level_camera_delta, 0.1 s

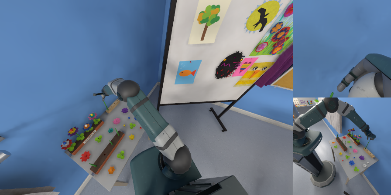R -403 679 603, -36 93 -11, -30 -1 96, 11, tips 15 28 124, 15 66 126, 6 44 74. Base. Camera 911, 0 74 67, 100 0 0

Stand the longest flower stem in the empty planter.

R493503506500500500499t500500500i500500500m500500500 B500500500
